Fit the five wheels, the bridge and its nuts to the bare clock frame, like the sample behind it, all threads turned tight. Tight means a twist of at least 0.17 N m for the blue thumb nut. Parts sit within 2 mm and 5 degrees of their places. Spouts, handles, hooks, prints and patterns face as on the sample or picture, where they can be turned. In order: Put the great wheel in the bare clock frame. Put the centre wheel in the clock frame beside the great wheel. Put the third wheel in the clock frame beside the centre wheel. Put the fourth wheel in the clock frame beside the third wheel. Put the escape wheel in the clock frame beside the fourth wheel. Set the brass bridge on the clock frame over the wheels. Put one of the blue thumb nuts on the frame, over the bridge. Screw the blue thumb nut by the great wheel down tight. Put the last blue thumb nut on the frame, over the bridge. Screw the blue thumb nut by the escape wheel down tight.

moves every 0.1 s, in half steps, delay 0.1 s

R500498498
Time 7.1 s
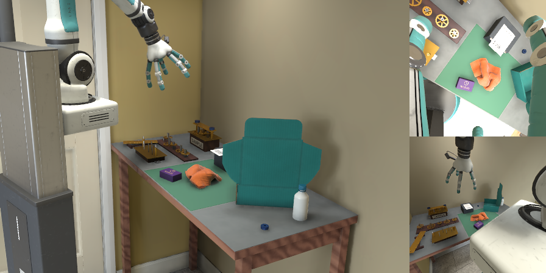C517 R468578683540590517528506404158t500410647i585472647m553573647r447573647l415472647e390472600

Ri502499499l498499499
Ri510497495l490497495
R502500498i519494489l481494489
Ri518494489l482494489
Ri516495489l484495489
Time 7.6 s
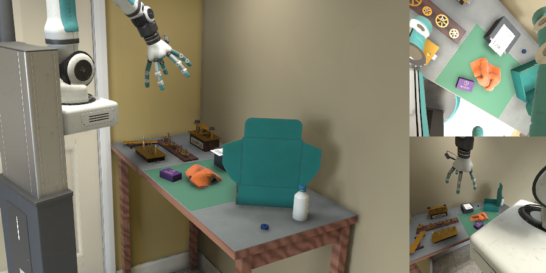C517 R468578683540590517528506404158t500410647i601467638m553573647r447573647l399467638e390472600

Ri512496491l488496491
hold
hold
R500500500
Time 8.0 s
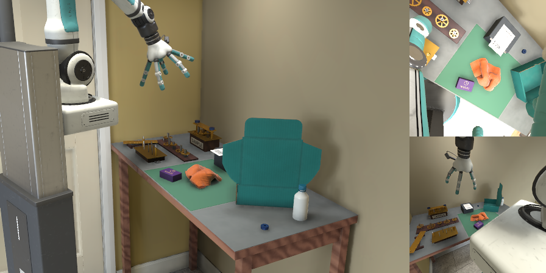C517 R468578683540590517528506404158t500410647i613463629m553573647r447573647l387463629e390472600

R502502516504502504500t500504500m498497500r502497500
R501508538508504506500t500507500m496494500r504494500
R501516568512506512500t500510500m494492500r506492500
R500524590516510516500t500510500m494492500r506492500
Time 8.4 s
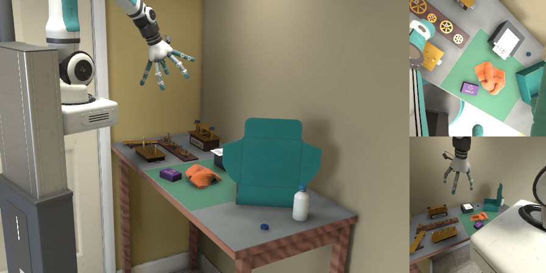C517 R468580691536591521525512404149t500417647i613463629m549567647r451567647l387463629e395472607

R500528602518512518500t500509500m494492500r506492500
R496532606518512518500t500507500m495493500r505493500
R494536604518512516500t500505500m498497500r502497500
R494540602518512516500t500501500m500501500r500501500
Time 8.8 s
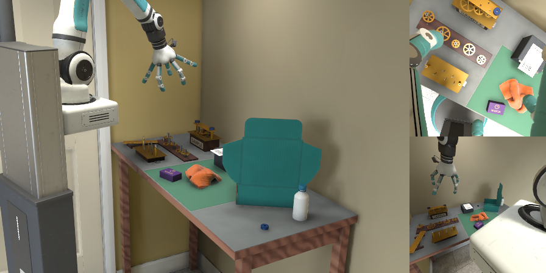C517 R467588715526592529513526404129t500428647i613463629m543559647r457559647l387463629e406475624

R494542596516512514500t500504501i499501501m495493500r505493500l501501501
R496544588514510512500t500497500i500501500m500499500r500499500l500501500
R499542574510504508500t500500499i500500499m499499499r501499499l500500499
R501536558508502504500t500505500i500499500m498497500r502497500l500499500
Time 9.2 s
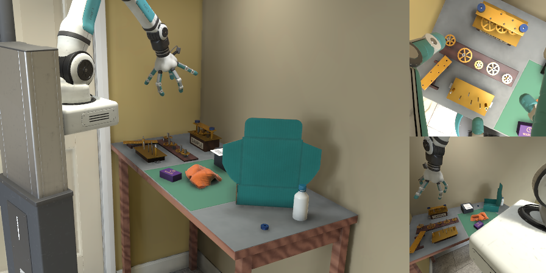C517 R467598735520592535504535406126t500427647i612464630m541556647r459556647l388464630e413482640

R501526542t500518500i496501504m491487500r509487500l504501504
R500518526t500501500i501500500m500501500r500501500l499500500
R500508510t500495499m503504500r497504500
hold
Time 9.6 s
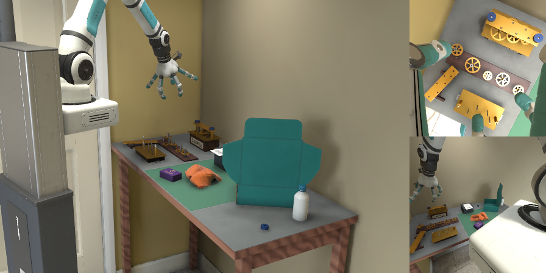C517 R467602742520591536503537407116t500433647i611464631m539553647r461553647l389464631e416485646

Ri502499498l498499498
hold
hold
hold
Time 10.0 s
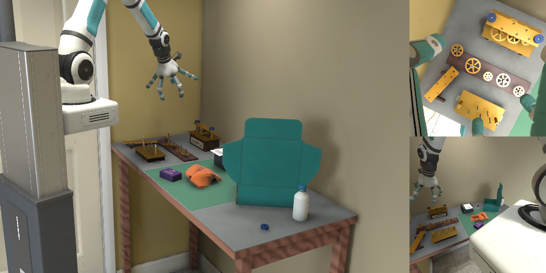C517 R467602742520591537503537407124t500430646i613463629m541556647r459556647l387463629e416485646

R500496496
R500496494
hold
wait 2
R500502498500496500500t500507500m498498500r502498500
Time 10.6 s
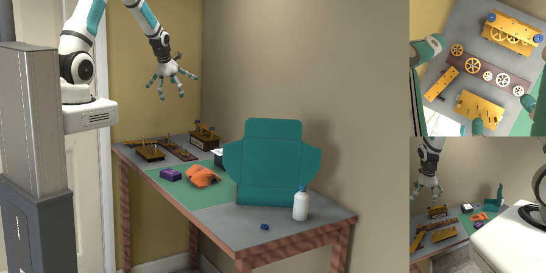C517 R467602741520591537503537407124t500430646i613463629m541556647r459556647l387463629e416485645

R500506498498494498500t500510500m496495500r504495500
R500512500496490498500t500512500m495493500r505493500
R498516502494488498500t500508500m494491500r506491500
R498520502492486498500t500505500m493491500r507491500
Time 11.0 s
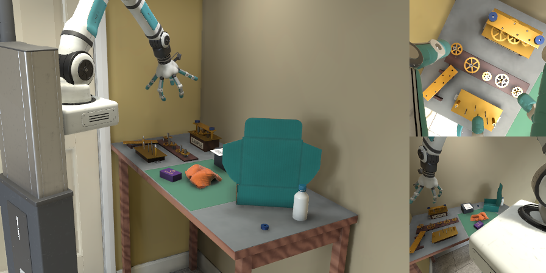C517 R467604742519591536509535407108t500441646i613463629m537551647r463551647l387463629e417486648

R498524502492482496500t500503500m493491500r507491500
R498530504490478496500t500504500m493491500r507491500
R496536504488476496500t500507500m493490500r507490500
R498538506488474498500t500509500m493490500r507490500
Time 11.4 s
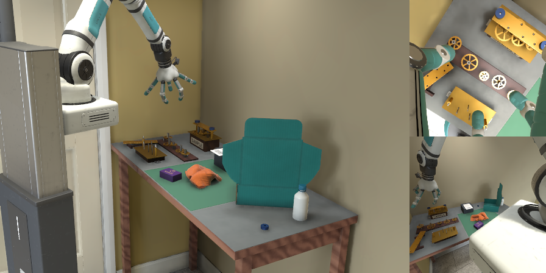C517 R466611743516594531523527407087t500446646i613463629m529540647r471540647l387463629e419490653

R498538506488474498500t500510500m493490499r507490499
R498540506488472498500t500511500m493490500r507490500
R496540506488472498500t500511500m493490500r507490500
R496540504488472498500t500511500m493490500r507490500
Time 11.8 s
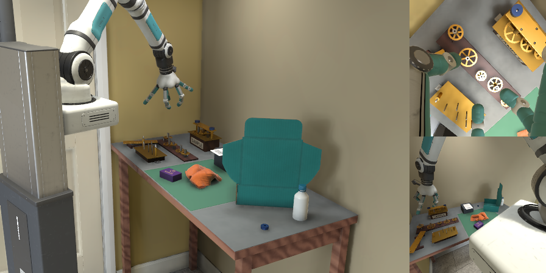C517 R465620745512596525543518411059t500458647i613463629m521529647r479529647l387463629e422496659

R498538506488472498500t500511500m497495500r503495500
R498538506488472498500t500511500m497496500r503496500
R498540506488472498500t500502499i499500501m498497499r502497499l501500501
R496540506488470500500t500501500i499500500m499498500r501498500l501500500
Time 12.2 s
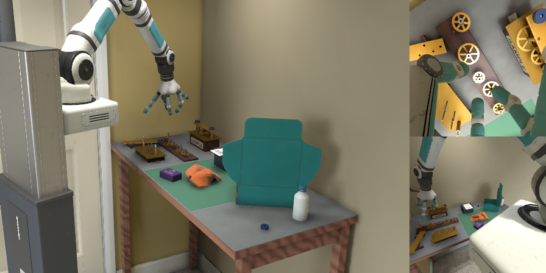C517 R465629747509598518561509421039t500472647i613463629m516522647r484522647l387463629e424503666

R498540506490470502500t500502500m499499500r501499500
R498540506490472502500t500502499m499499499r501499499
R498540506490472500500t500506498i501500500m496495498r504495498l499500500
R498538506490472500500t500502500i504499496m499500500r501500500l496499496
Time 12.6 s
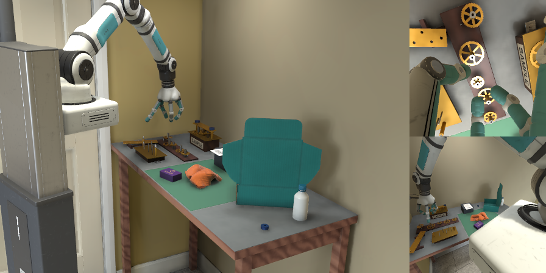C517 R464639749505599511577503436034t500473646i609464633m514520646r486520646l391464633e427512672

R498536506492474502500t500501500i504499497m499499500r501499500l496499497
R498534504492476504500t500503499i499501501m498497499r502497499l501501501
R498532504492476504500t500500501i501500499m502502501r498502501l499500499
R498528504494478502500m502502501r498502501
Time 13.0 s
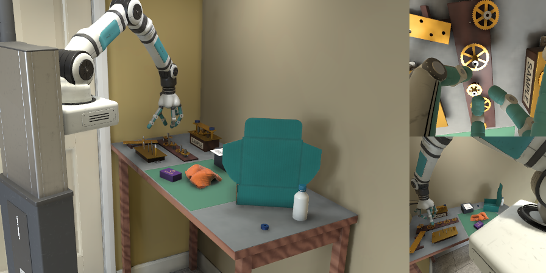C517 R464647750502600504588500453028t500477645i611464631m512517646r488517646l389464631e428520676

R498524504496482502500
R498520502496488502500
R498516500498492500500
R498514498498494500500
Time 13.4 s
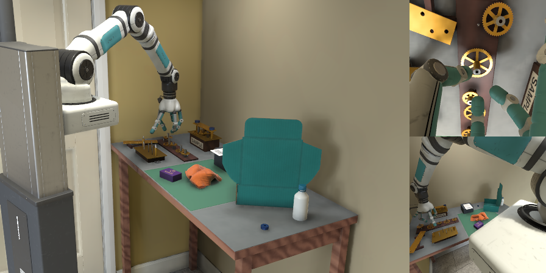C517 R463653751500600501593500464033t500475647i610465632m514520647r486520647l390465632e429526679

R498512498
R500508498
R500502498
R500500496
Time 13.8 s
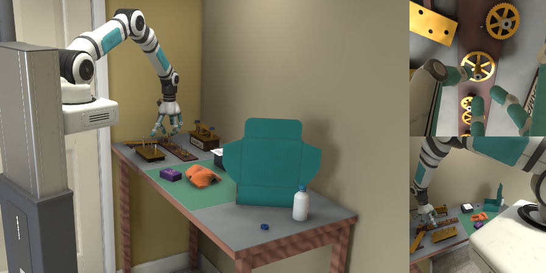C517 R463655751500600500594500465033t500475647i610465632m514520647r486520647l390465632e429528680

hold
R500498498
hold
R500498498t500502500m499498500r501498500
R500504498t500505500m497496500r503496500
R500512498t500505500m497496500r503496500
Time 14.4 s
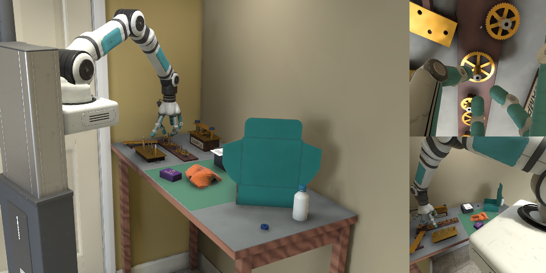C517 R463656751500600500594500465031t500476647i610465632m514519647r486519647l390465632e429528680

R500520496t500505500m497496500r503496500
R498524496t500505500m497496500r503496500
R500520498t500505500m497496500r503496500
R500516498502498500500t500505500m496495500r504495500
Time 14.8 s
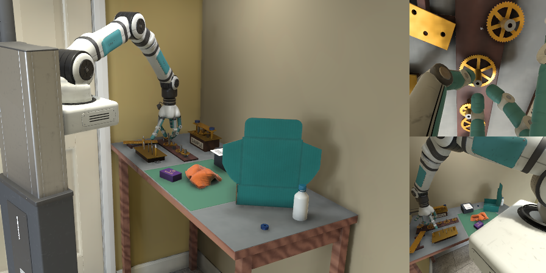C517 R463660751500600500594500465019t500483647i610465632m511514647r489514647l390465632e430532681

R500508498t500505500m496495500r504495500
Rt500505500m496495500r504495500
R500496498500500500500t500505500m496495499r504495499
R500498496t500502499m498497498r502497498
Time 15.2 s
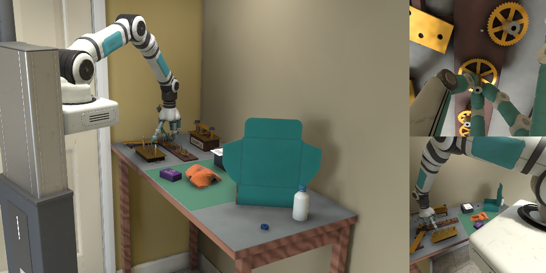C517 R463662751500600500594500466009t500488647i610465632m507510648r492510648l390465632e430532681

Rt500506496i502499498m496495496r504495496l498499498
R500494496t500510493i499500501m495493494r506492494l501500501
R500476498t500511493i495501504m494493494r506492494l505501504
R498452496i494502505l506502505
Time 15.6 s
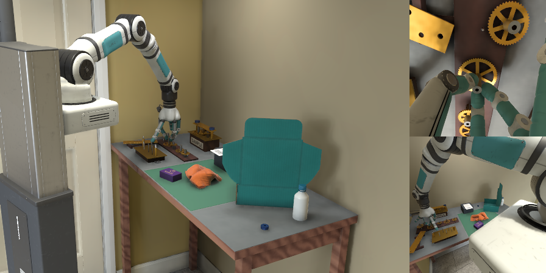C517 R463662751500600500594500466007t500489647i609465633m507509647r493510647l391465633e430531681

R488432486i494502505r505491494l506502505
R477422472t500509495i495502504m495494496l505502504
R455434445
R437456423
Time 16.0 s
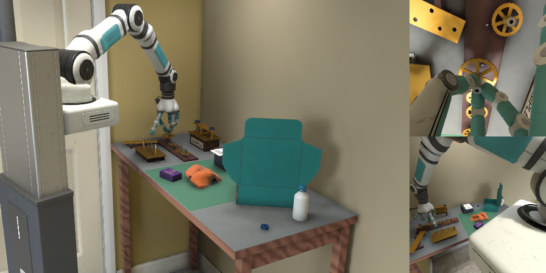C517 R459648747500600501594500466007t500489646i602467638m507509646r493510647l398467638e426516675

R426478411
R424492409
R432500417i499500501l501500501
R445502431
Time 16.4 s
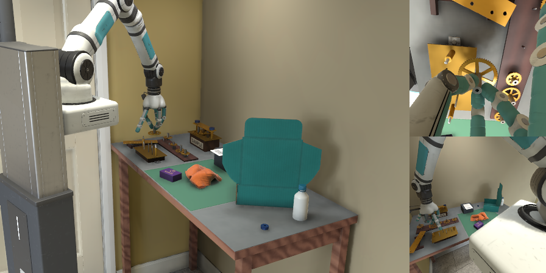C517 R443644729500600501594500466007t500489646i601467639m507509646r493510647l399467639e418501667

R463512455
R482518478
R494512490
R498502496
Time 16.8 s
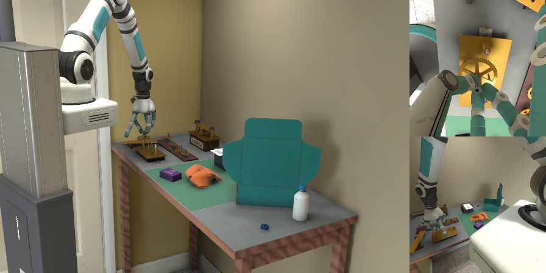C517 R436647721500600500594500466007t500489646i600468640m507509646r493510647l400468640e416500666

hold
hold
R500500496
R500502496
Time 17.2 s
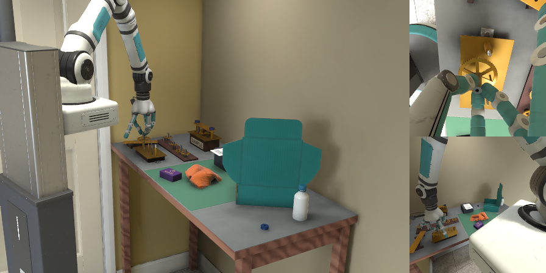C517 R436647720500600500594500466007t500489646i600468640m507509646r493510647l400468640e416500666

R502502496
R502502496
R502502496
R502502496
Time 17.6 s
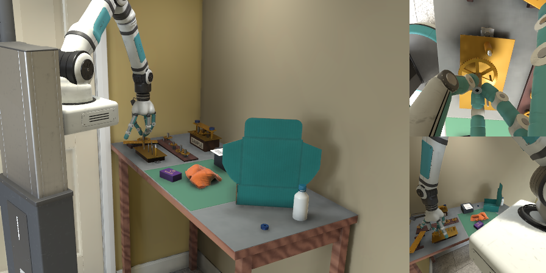C517 R436648720500600500594500466007t500489646i600468640m507509646r493510647l400468640e417501666

R500504496
R500504496
hold
R500498498
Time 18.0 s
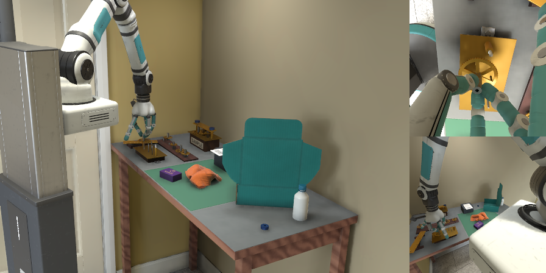C517 R437649720500600500594500466007t500489646i600468640m507509646r493510647l400468640e417501667

R500498498
hold
R500500498
R500508498500504500500
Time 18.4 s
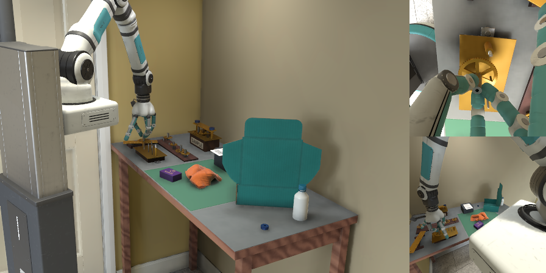C517 R437649720500600500594500466007t500489646i600468640m507509646r493510647l400468640e417502667

R500516498500508500500
R500524498500512500500
R500528498500512500500
R500524498500510500500
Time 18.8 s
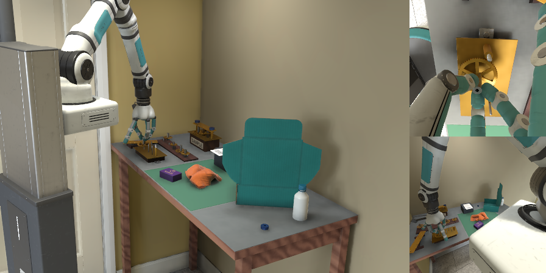C517 R437655720500600500591500459007t500489646i600468640m507509646r493510647l400468640e418505670

R500520498502510500500t500510494m494495496r504490494
R500514498
R500508496500504500500
hold
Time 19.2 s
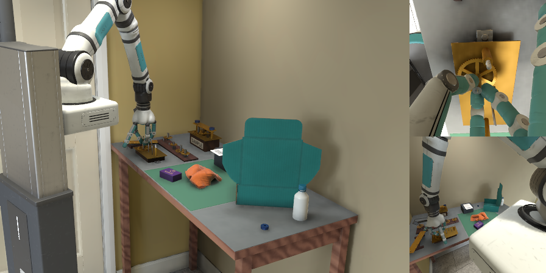C517 R437658720500600500589500454007t500489646i600468640m506509646r492509647l400468640e419508672

hold
R498498498t500507496m497496498r504493496
R500498498500498500500t500503499m499499499r502498499
R500498498t500499500m500501500r500501500
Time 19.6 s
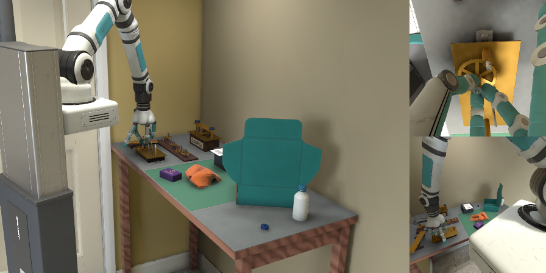C517 R437658720500600500589500455007t500488646i600468640m506509647r492510647l400468640e419508672

R500498498500500500500
Rt500499499m500501499r499500499
R500496496r499500499
R500484496t500497500m502503500r498502500
R502470498t500493500i504499497m504506500r496506500l496499497
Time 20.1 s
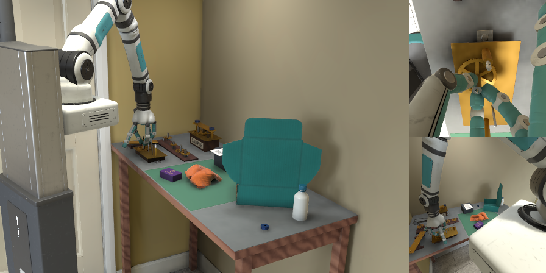C517 R437657720500600500589500455012t500486646i600468640m507511646r491511647l400468640e419507671

R512466498500494500500t500492500i507498495m506507500r496507500l493498495
R526474500500484500500t500494500i507498494l493498494
R554486503500466500500i507498494l493498494
R578494505500450500500i507498494m501501501l493498494
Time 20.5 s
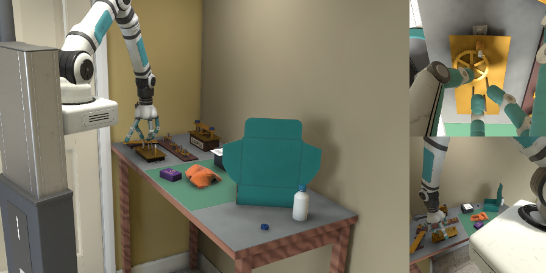C517 R443652721500600500594500467027t500478646i606466635m513517646r487517647l394466635e421505668

R596498506500440500500i506498495l494498495
R602498506502436500500
R602500506500436500500
R596500508500438498500i501500499l499500499
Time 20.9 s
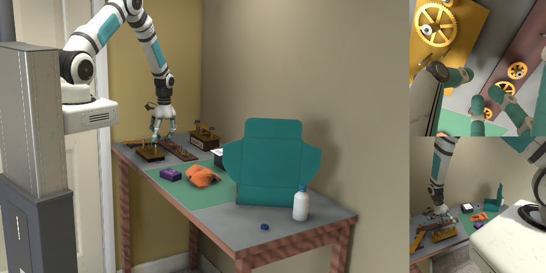C517 R464652723499600500599501513028t500478646i612464630m513518647r487518647l388464630e432510668

R578512505500448498500
R558522503500462500500
R532526501500478500500
R512522498i502499498l498499498
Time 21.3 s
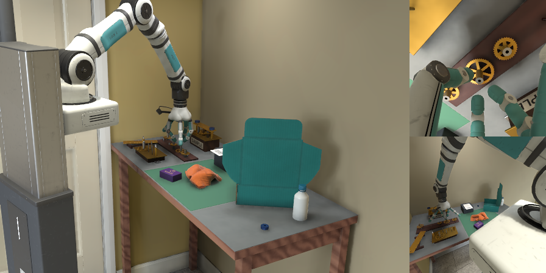C517 R477656724499600499591501542028t500478646i611464631m513518647r487518647l389464631e439518669

R502512498502498498500
hold
Ri500500499l500500499
hold
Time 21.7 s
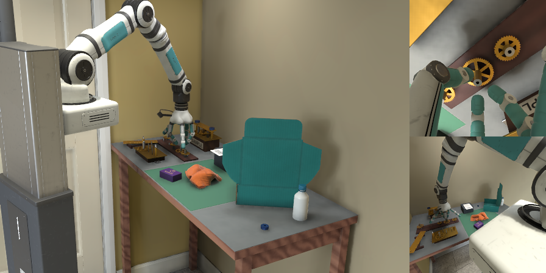C517 R478658724500600500590500543028t500478646i613463629m513518647r487518647l387463629e439519669

Rt500501501m499498500r501498500
R500506496t500504501m497495500r503496500
R500514496t500505500r503496500
R500516496t500506500m496495500r504495500
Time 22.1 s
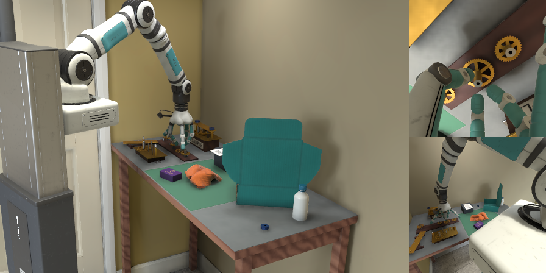C517 R478660724500600500591500542021t500481647i609465633m511514647r489515647l391465633e440520669

R502514498t500506499m496495499r504495499
R500508498t500506500m496495500r504495500
Rt500506500m496495500r503495500
Rt500503500m497495500r503496500
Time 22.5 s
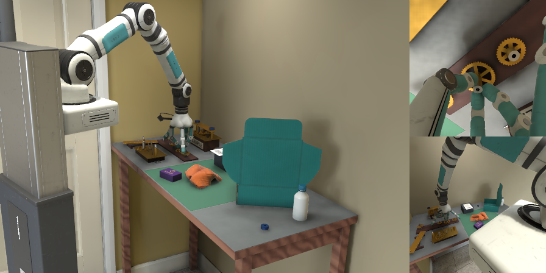C517 R478662724500600500591500542009t500487647i609465633m507510648r492510648l391465633e440521670

Rt500503498m498497498r502498498
R500500496t500506496i503499497m496495496r504495496l497499497
R500496496t500510493i499500501m494493493r505493494l501500501
R500480496t500511494i496501503m494492494r506492495l504501503
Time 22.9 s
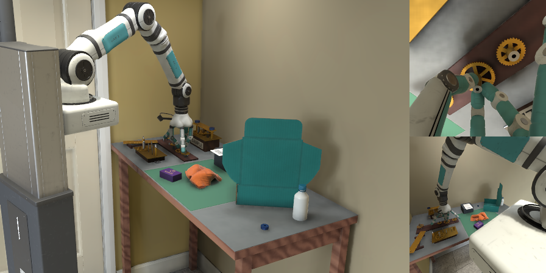C517 R478662724500600500591500542007t500488647i608465634m507509647r493509647l392465634e440521670

R498460498t500510494i495502504m494493495r505493495l505502504
R490438496i495502504l505502504
R476428494i494502504l506502504
R446438489i494502504l506502504
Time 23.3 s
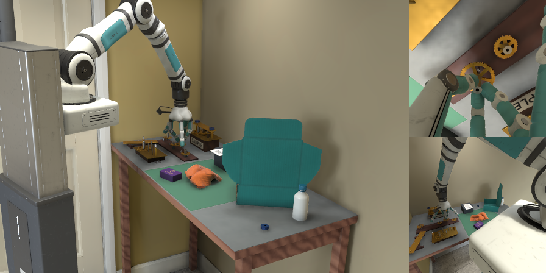C517 R475651724500600500591500542007t500489646i602467638m507509647r493510647l398467638e436512666

R420456484
R404476480i495501503r505492495l505501503
R400490480
R410498482
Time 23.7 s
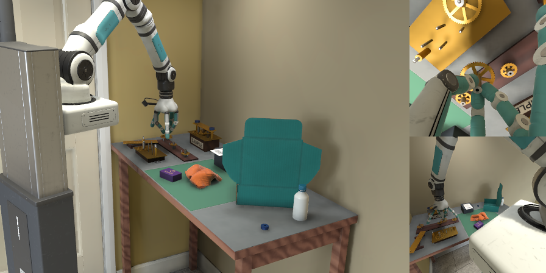C517 R456645720500600500591499542007t500489646i596469642m507509647r493509647l404469642e426502664

R428500485
R454506489
R476512494t500509495i498501501l502501501
R492508496
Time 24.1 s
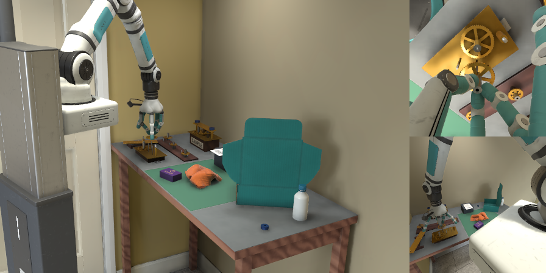C517 R445646718500600500591500542007t500489646i594469643m507509647r493509647l406469643e421500664

hold
hold
R500500496i498501501l502501501
R502502498
R502502498
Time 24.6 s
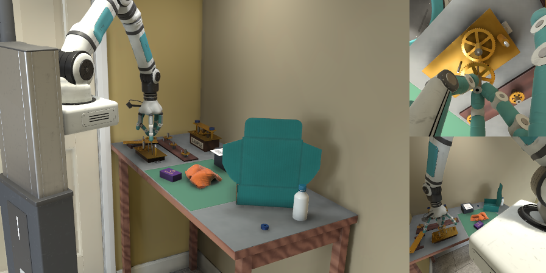C517 R445647718500600500591500542007t500489646i592470644m507509647r493509647l408470644e421501665

R504502498
R504502496
R502502496
R500504498
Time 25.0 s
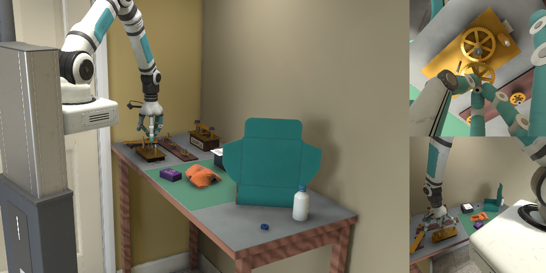C517 R445648718500600500591500542007t500489646i591470644m507509647r493509647l408470644e421501665

R500504498
hold
hold
hold
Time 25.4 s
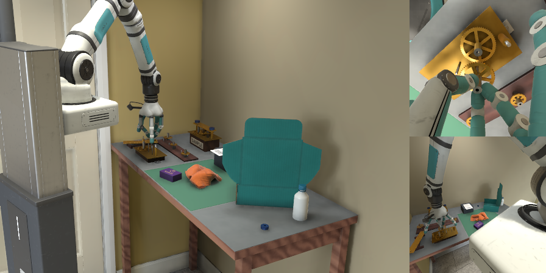C517 R445649718500600500591500542007t500489646i591470644m507509647r493509647l408470644e422502666

R500508496500504500500
R500518498500510500500
R500526498500512500500
R500528498500512500500
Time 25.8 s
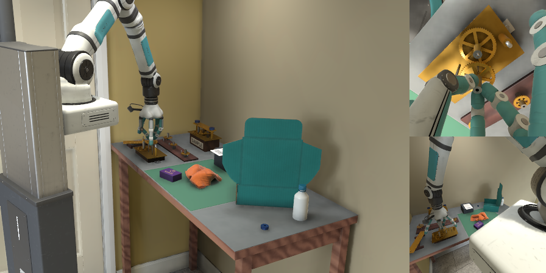C517 R445653718500600500593500537007t500489646i591470644m507509647r493509647l408470644e422505668

R498526498500512500500
R498520498502510500500
R500512496502508500500
R500506496
